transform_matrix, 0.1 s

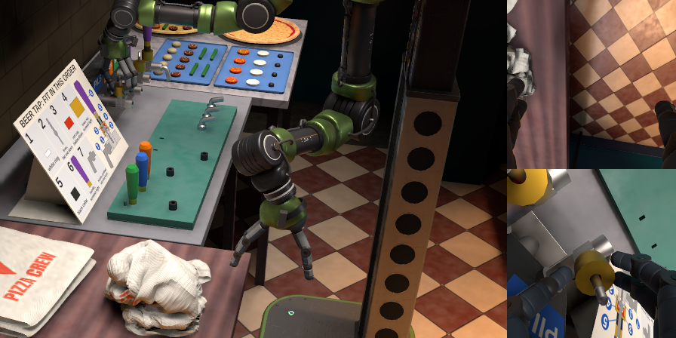R 700 -174 130, -15 7 -99, -88 45 17, 39, tips 0 -28 145, 12 28 147, -12 28 147. L 183 516 102, 10 17 -98, -100 -1 -10, 126, tips 0 75 145, 12 -74 147, -12 -74 147. Base. Camera 107 1697 994, 9 -86 -50, -99 -14 6
right matrix: -0.454 -0.878 -0.152 0.700 -0.891 0.448 0.074 -0.174 0.003 0.169 -0.986 0.130; gripper: 0.039; thumb: 0.000 -0.028 0.145; index: 0.012 0.028 0.147; middle: -0.012 0.028 0.147
left matrix: 0.024 -0.995 0.096 0.183 -0.986 -0.008 0.169 0.516 -0.167 -0.099 -0.981 0.102; gripper: 0.126; thumb: 0.000 0.075 0.145; index: 0.012 -0.074 0.147; middle: -0.012 -0.074 0.147
base: 0.000 0.000 0.000

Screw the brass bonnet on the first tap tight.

right matrix: -0.454 -0.878 -0.152 0.700 -0.891 0.448 0.075 -0.174 0.002 0.170 -0.986 0.130; thumb: 0.000 -0.027 0.146; index: 0.012 0.026 0.147; middle: -0.012 0.026 0.147
left matrix: 0.024 -0.995 0.095 0.183 -0.986 -0.008 0.169 0.516 -0.168 -0.098 -0.981 0.102
